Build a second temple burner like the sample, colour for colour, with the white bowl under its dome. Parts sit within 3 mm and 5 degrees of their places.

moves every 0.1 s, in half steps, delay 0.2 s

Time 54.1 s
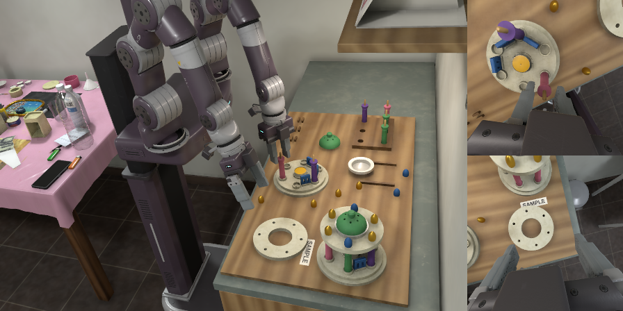C535 R488688467530591473461486409094e448573502 L507706529504600493414500449035e486590564

L564468526499480499500
L592480536499472499500
L610490544497468497500
L616496549496466496500
L621500547496468496504
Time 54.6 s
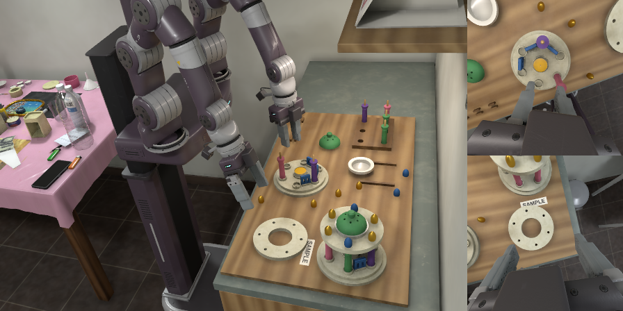C535 R488688467531591473461486409094e448573502 L519695533505600493422499438035e489584572

L618504547497470494500
L618508547496470493500
L618508547498472491500
L617510546498474491500
L617510546498476491500
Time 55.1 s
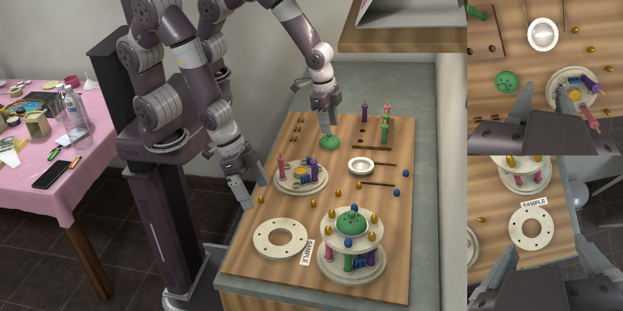C535 R488688467530591473461486409094e448573503 L550695545510599491443499418039e504590578

L615512547497478494500
L611514545497482494500
L597516539499484493500
L580516532500488494500
L557514524500492494500
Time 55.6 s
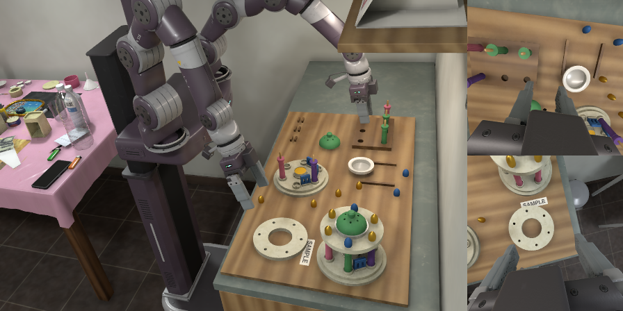C535 R488688467530591473461486409094e448573503 L577698555516598492459499409039e520601583

L533514513499494496500
L517510507
hold
hold
hold
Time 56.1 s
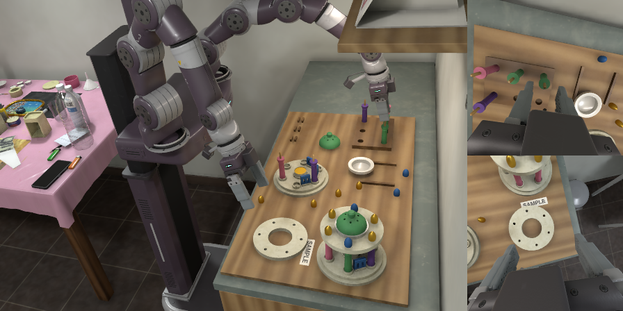C535 R489688467530591473461486409094e447573503 L594702562519598492468499405039e527611586

hold
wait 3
L497510500
L496524498
L497536497
L499538499
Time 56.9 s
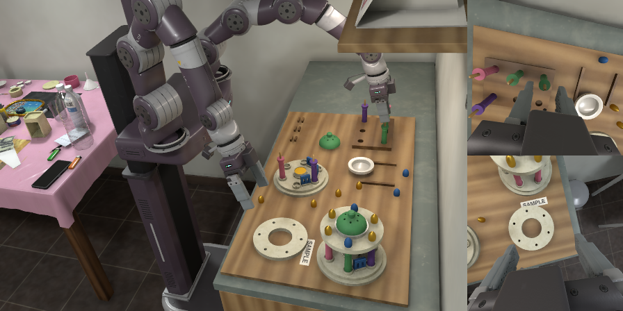C535 R488688467530591473461486409094e448573503 L594704562520598492467499405039e527611585

L499534501
L499528501
L499518501
L499510501500500500478
hold
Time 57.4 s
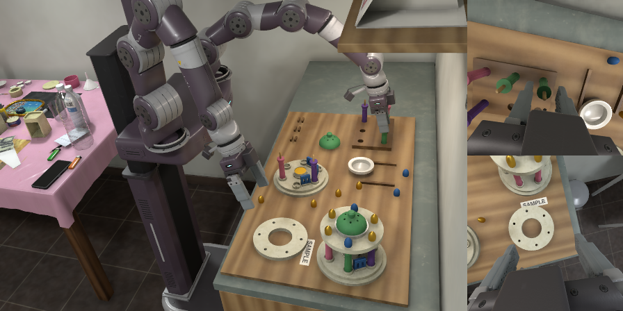C535 R489688467530591473461486409094e448573503 L594713561520598492467499405039e529617584

hold
hold
L497496500
L499484501500500500494
L496470501
L490460498500502500500
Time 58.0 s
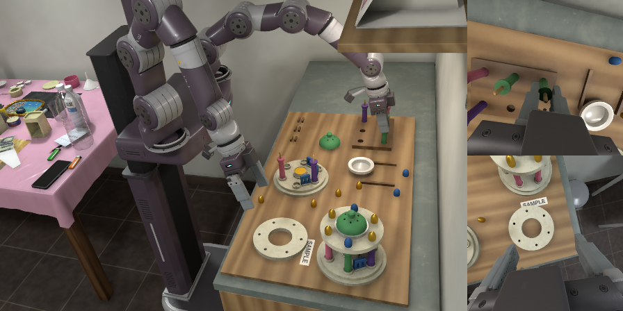C535 R488688467530591473461486409094e448573503 L594714561519598492467499405022e529618584

L481454491500504500500
L457450477500508500500
L431446462500512500500
L410444451500516500500
L399444445501520501500
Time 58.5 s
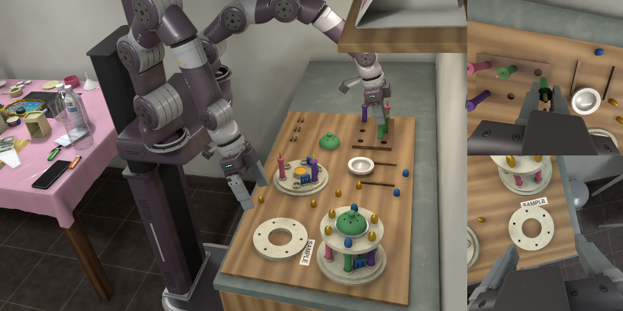C535 R489688467530591473461486409094e447573503 L588703558520598492463499407022e525609584

L395446441501522501500
L397448442500524503500
L395448441500524503500
L395448441499526501500
L393454441499528501500
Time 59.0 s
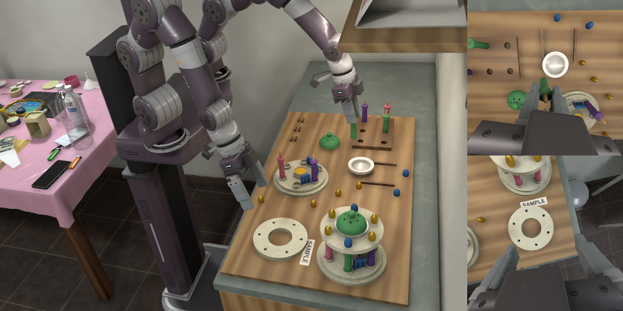C535 R488688467530591473461486409094e448573502 L562689543518598489447500415022e508592579

L390462440500530503500
L388472439500532503500
L388488439500532503500
L395516444499530501500
L409544450499526501500
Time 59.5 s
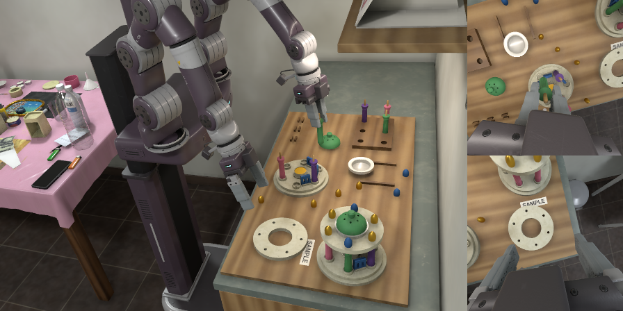C535 R488688467530591473461486409094e448573502 L537680529515598485429500430022e491581576

L434574465499520501500
L457592479499514501500
L479586492
L493570498500502500500
L497550503
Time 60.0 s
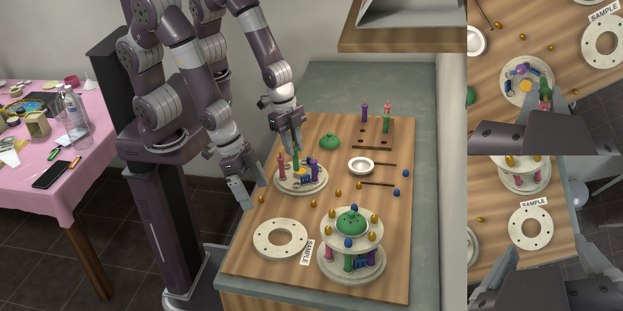C535 R488688466530591473461486409094e448573502 L517693517511598482416500446022e486586567

L497532503
hold
L500504503
hold
hold
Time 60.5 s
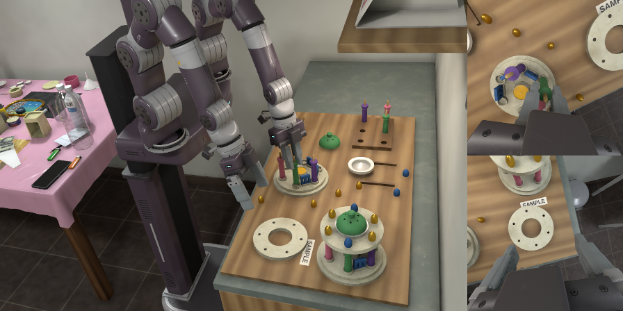C535 R488688467530591473461486409094e448573502 L516705517511598482415500447022e489593561

hold
hold
L498496504
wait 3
L498500504
L497504506
L497506506
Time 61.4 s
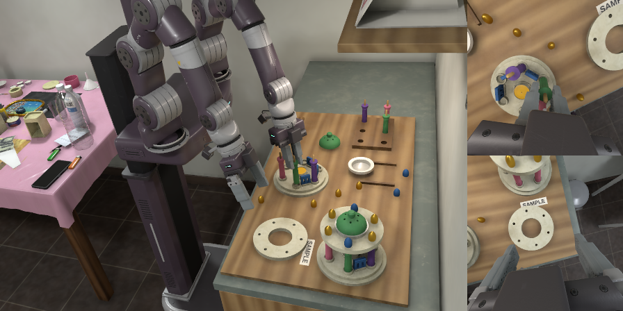C535 R488688467530591473461486409094e448573502 L516705517511598482415500447022e489593562

L497508503
L497508503
L499508501
L500508503
L500508503
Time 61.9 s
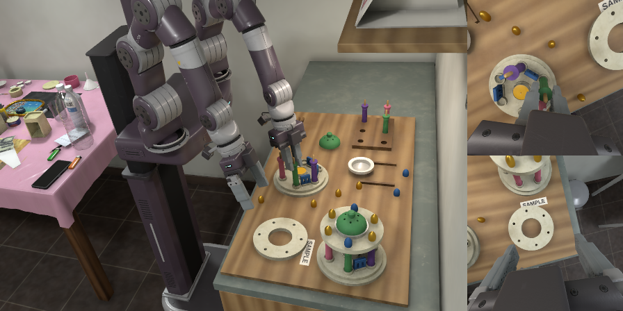C535 R488688467530591473461486409094e448573502 L516707518511598482415500447022e489594561

L498506504
hold
hold
L499500501500500500513
hold
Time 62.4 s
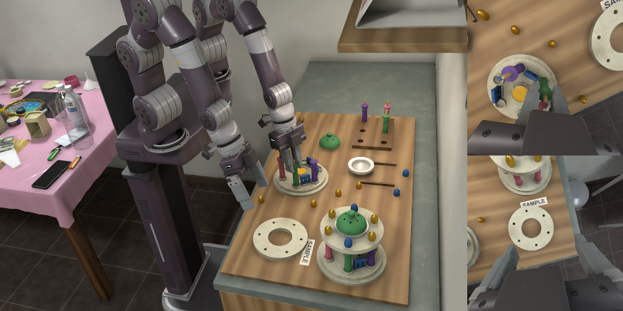C535 R488688467530591473461486409094e448573502 L516709518511598482415500447022e490596560

hold
hold
L500490503
L500478503
L498462504
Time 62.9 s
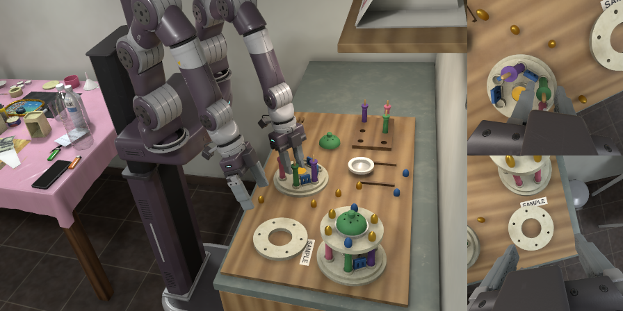C535 R488688467530591473461486409094e448573502 L516709518511598482415500447035e490596560

L497448503
L505450509500498500500
L519462524501492501500
L539476546501484501500
L560484570501476501500
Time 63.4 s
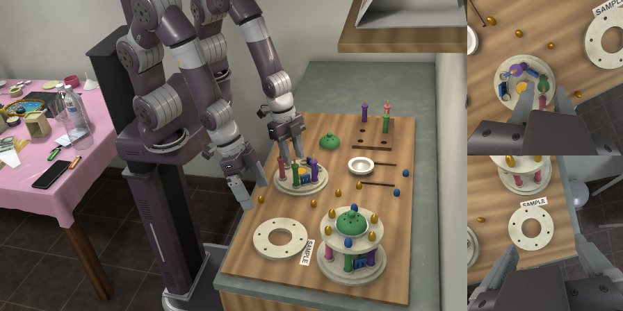C535 R488688467530591473461486409094e448573502 L516700518512598482416500446035e487590564

L576490587503470503500
L583494598504466504500
L585494601506462503504
L585496601506462503500
L585498601506464503500
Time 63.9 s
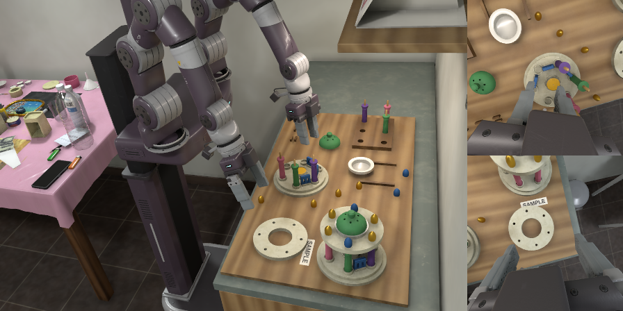C535 R488688467530591473461486409094e448573502 L532696536512598486430499429035e494586575

L587500602506464503500
L585500601504466504500
L584500599504466504500
L584502599503468503500
L581506599503470503500
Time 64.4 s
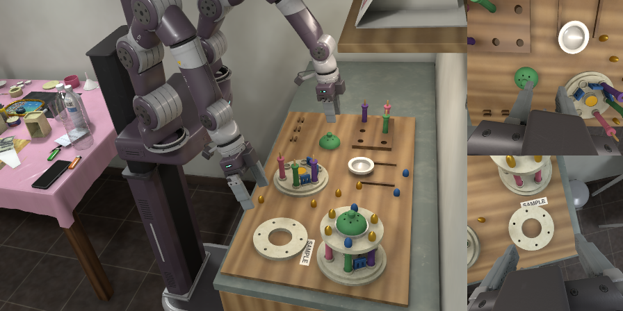C535 R489688467530591473461486409094e448573502 L555696561511599493456499410039e506588586

L583508598503470503500
L580512595503472503500
L571518584504478502500
L557522570503482500500
L540522547501488499500
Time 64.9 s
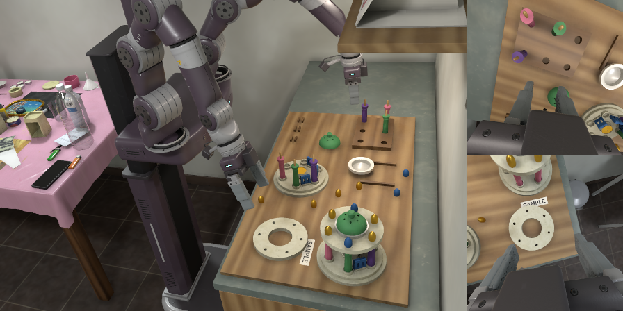C535 R489688467530591473461486409094e448573503 L577697586508600497482498402039e520597598

L521522527501494499500
L508516512
L503506503501498499500
hold
hold
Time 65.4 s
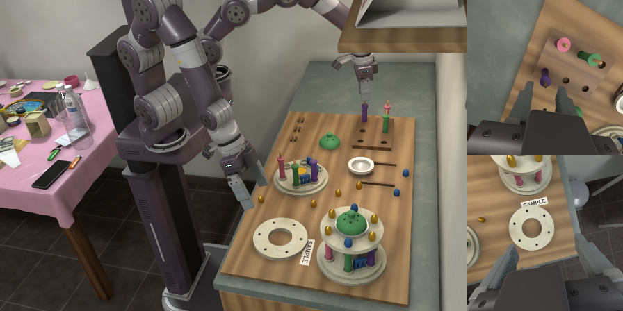C535 R489688467530591473461486409094e448573503 L586703597507600499491499400039e527605603

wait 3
L497498500
hold
hold
L497510497
L497522497
L497532497
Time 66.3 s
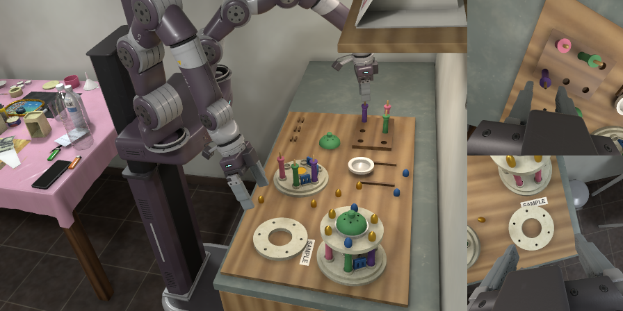C535 R488688467530591473461486409094e448573503 L586703597507600499492500400039e527605603

L499538499
L497536500
L499526501
L496516501
L497510500500500500478
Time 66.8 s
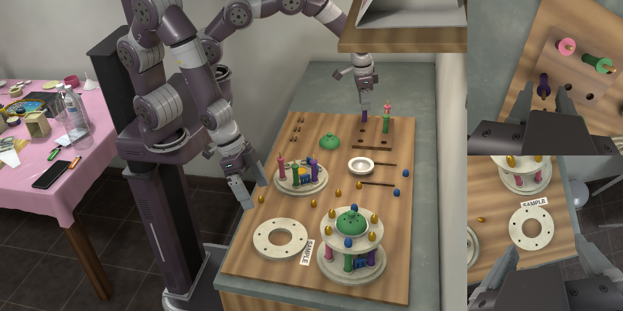C535 R489688467530591473461486409094e448573503 L586712596507600499492500400039e529611602

hold
hold
hold
L499498501
L499486501499500499495
L497472500
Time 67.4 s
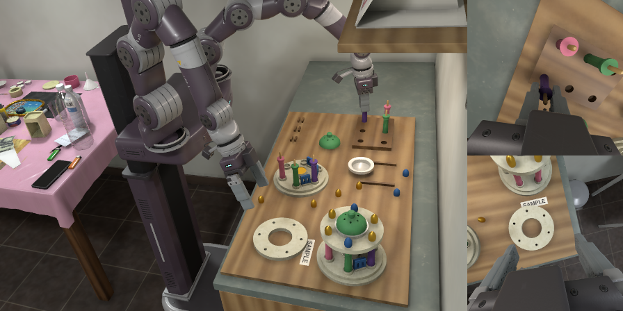C535 R488688467530591473461486409094e448573503 L586714597507600499492500400022e530613602

L493462495500502500500
L487460485500504500500
L469464463500510500500
L448470439501516501500
L432472419501522501500
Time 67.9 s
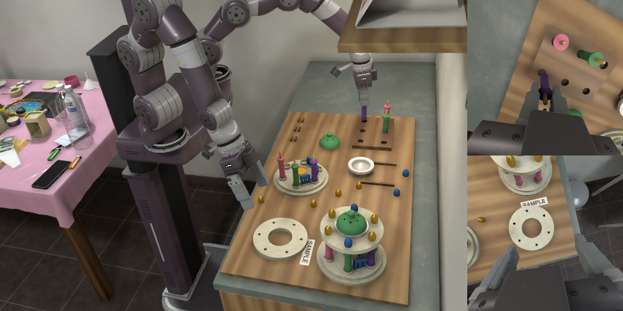C535 R488688467530591473461486409094e448573503 L585708595508600499490499400022e527607602

L424476407499524501500
L420478402499528501500
L420482402499530501500
L417484402499532501500
L419484404499532501500
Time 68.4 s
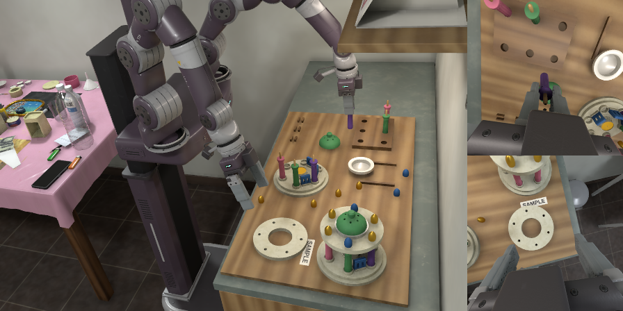C535 R488688467530591473461486409094e448573503 L566701572508600498468500405022e517596591

L419484401499532501500
L419488404499532501500
L424492410499532501500
L432496419499530501500
L445502436499524501500
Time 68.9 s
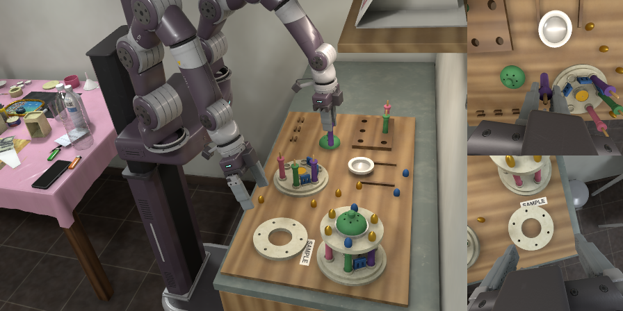C535 R488688467530591473461486409094e448573502 L547698549507600496445500416022e505591578

L460508455499516501500
L477524475499510501500
L491536490
L497536500
L497526503
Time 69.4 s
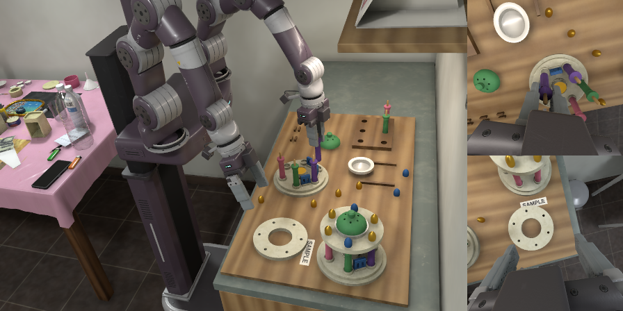C535 R488688467530591473461486409094e448573502 L535701534505600495430500428022e499592570

L497514503
hold
hold
hold
hold
L500498503
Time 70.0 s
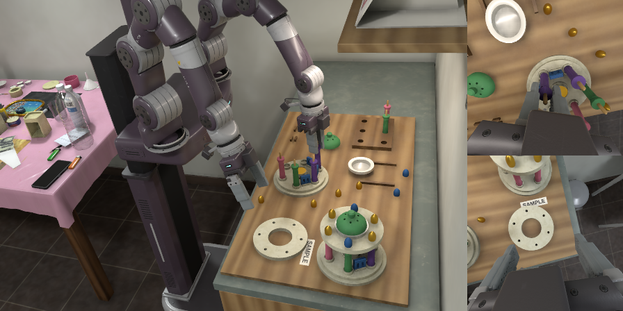C535 R488688467530591473461486409094e448573503 L535706534505600494430499428022e501596568

hold
L501498504
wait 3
L497500503
L494502503
L494504503
L497506503
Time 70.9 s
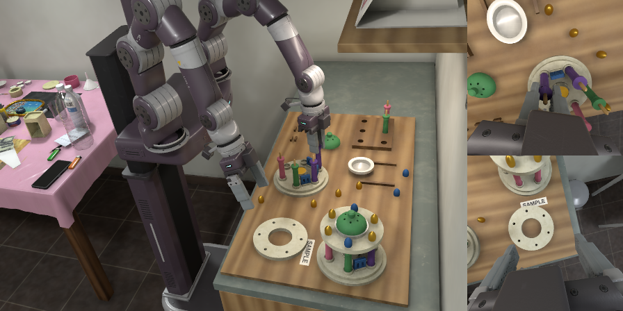C535 R488688467530591473461486409094e448573502 L535706534505600494430499428022e501596568

L497508503
L499510501
L499510501
L498508504
L498504504
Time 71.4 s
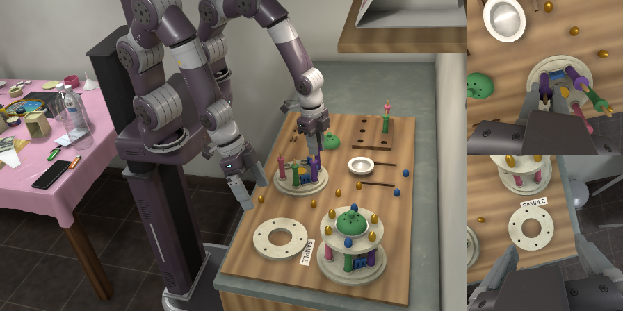C535 R488688467530591473461486409094e448573502 L535708534505600494430499428022e502597567

L499502501
hold
hold
L499498501
hold
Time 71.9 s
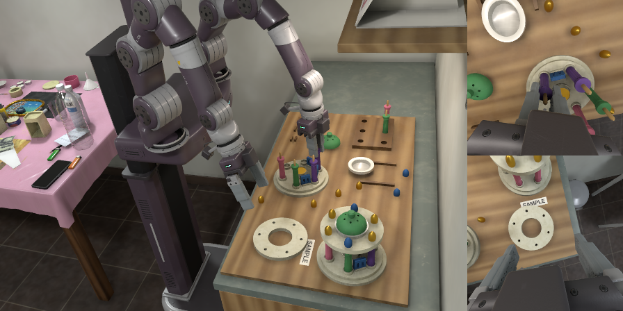C535 R488688467530591473461486409094e448573502 L535709534505600494430500428022e502598567

hold
hold
hold
hold
L500498503500500500514
hold
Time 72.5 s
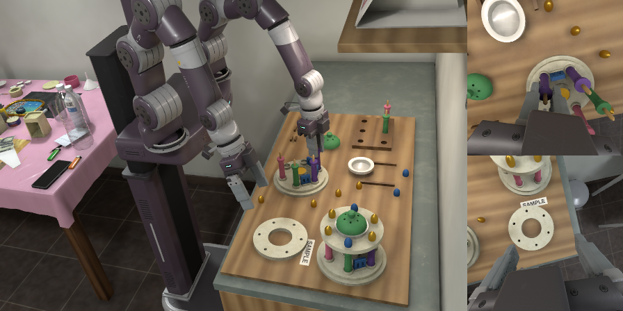C535 R488688467530591473461486409094e448573503 L535709534505600494430499428022e502598567

hold
hold
L499490501
L499476501
L499458501
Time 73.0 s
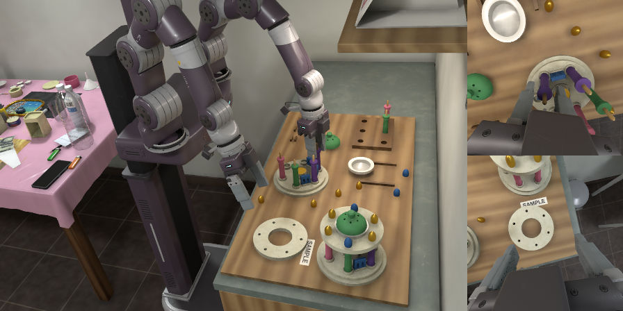C535 R488688467530591473461486409094e448573502 L535709534505600494430500428036e502598567

L500444503
L515442514500494500500
L542454532499486499500
L572474550497478497500
L596490564496472496500
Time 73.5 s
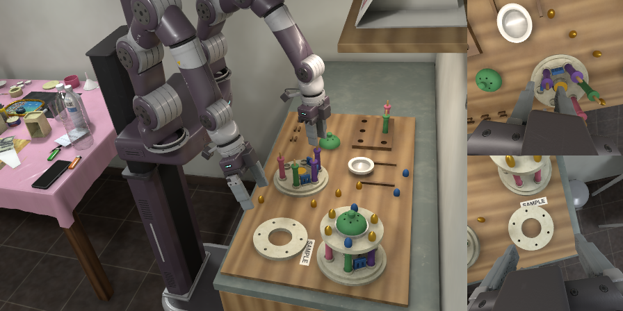C535 R488688467530591473461486409094e448573502 L537697536506600494433500426036e499591571

L609502574497470494504
L614508575498470491500
L612512577498470491500
L611514578498472491500
L612516577498474491500
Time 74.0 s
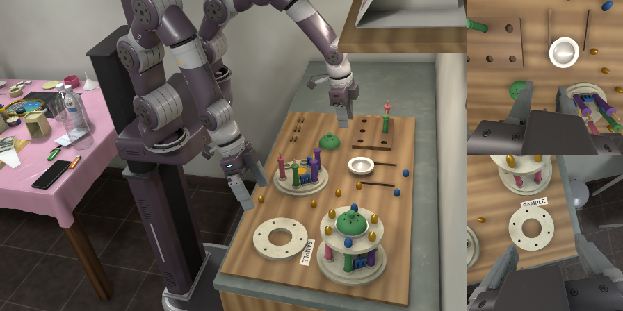C535 R489688467530591473461486409094e448573502 L561696551510599493451499413040e510594580

L609518574499476490500
L597516569500480492500
L581512557499484493500
L559510541500488494500
L537506526502492496500
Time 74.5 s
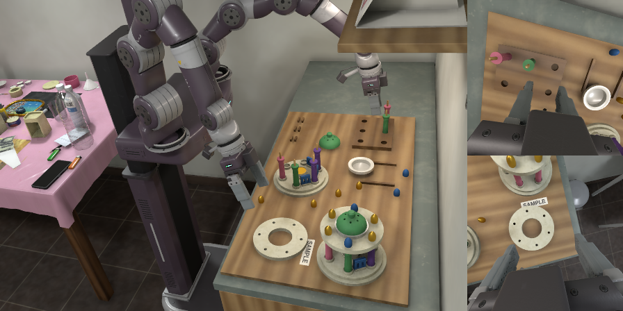C535 R489688467530591473461486409094e448573503 L591701571518598495473500404040e524605589

L521502514500496497500
hold
L500500503
hold
hold
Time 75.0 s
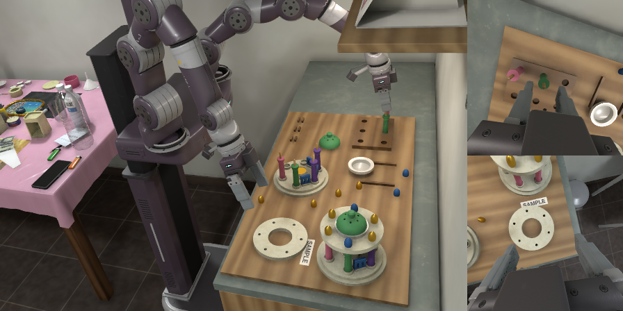C535 R488688467530591473461486409094e447573503 L599702576520598495478500403040e529612592

hold
hold
L497498497
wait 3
L499510501
L500522503
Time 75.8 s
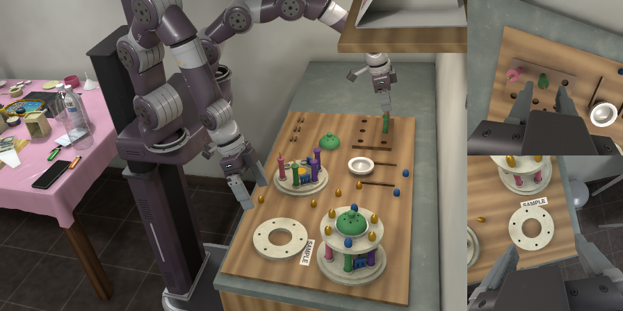C535 R488688467530591473461486409094e448573503 L599702576520598495478500403040e529612592

L500534503
L500540503
L497538503
L499528501
L497518500
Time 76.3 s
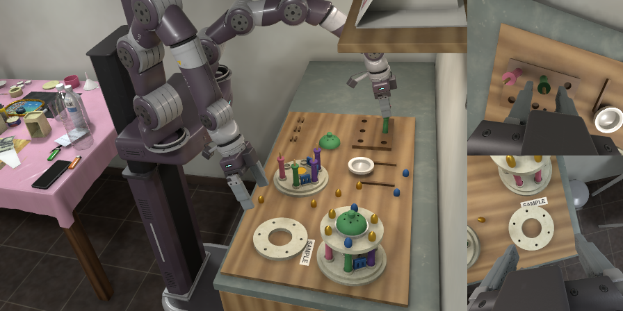C535 R489688467530591473461486409094e448573503 L599709576520598495478500403040e531616592

L497510500500500500478
hold
hold
hold
L499496501500500500494
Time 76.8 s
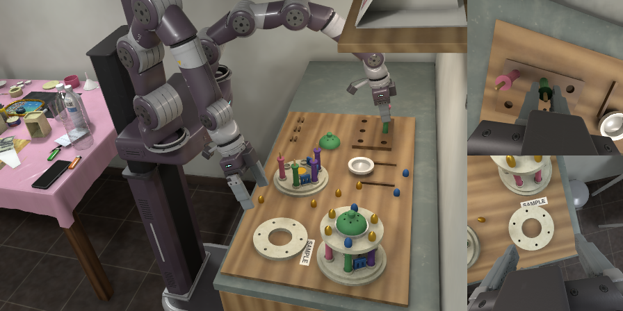C535 R488688467530591473461486409094e447573503 L599714576520598495478500403022e532620592

L499486501
L499472501
L492462500
L481460493500502500500
L456464481500506500500
L429470469500510500500
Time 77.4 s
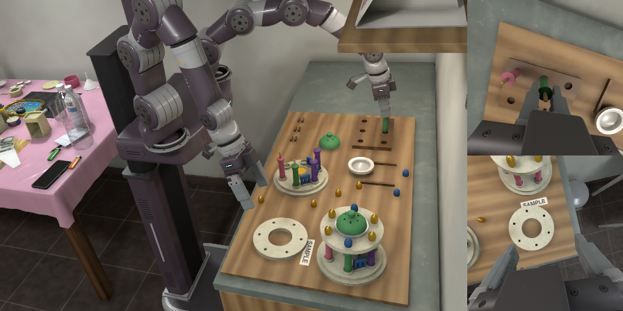C535 R489688467530591473461486409094e447573503 L598708576520598495477500403022e531616592

L406474461500514500500
L392476455500516500500
L385480453501518501500
L384482451500522503500
L384484451500524503500
